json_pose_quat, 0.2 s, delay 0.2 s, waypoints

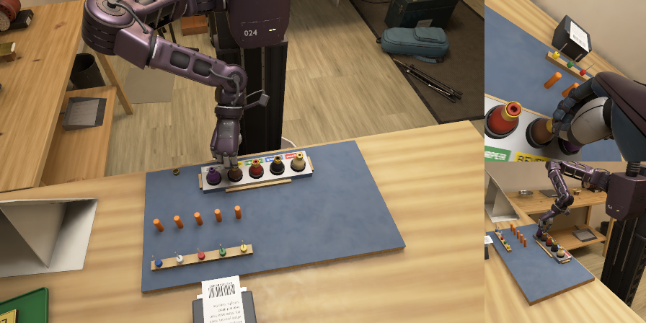R 463 -135 102, 4 -1 -100, 95 -32 4, 1, tips 12 32 104, 19 46 104, 6 45 104, -8 34 55, -18 33 50. Base. Camera 914 -144 719, -59 4 -81, 15 99 -6
{"arm": {"position": [0.463, -0.135, 0.102], "rotation": [0.015, 0.812, 0.584, 0.016], "gripper": 0.001, "thumb": [0.012, 0.032, 0.104], "index": [0.019, 0.046, 0.104], "middle": [0.006, 0.045, 0.104], "ring": [-0.008, 0.034, 0.055], "little": [-0.018, 0.033, 0.050]}, "base": [0.000, 0.000, 0.000]}

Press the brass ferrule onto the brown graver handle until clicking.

{"arm": {"position": [0.462, -0.136, 0.108], "rotation": [0.008, 0.814, 0.581, 0.006], "gripper": 0.034, "thumb": [0.013, 0.020, 0.105], "index": [0.020, 0.064, 0.105], "middle": [0.006, 0.067, 0.106], "ring": [-0.008, 0.034, 0.056]}}
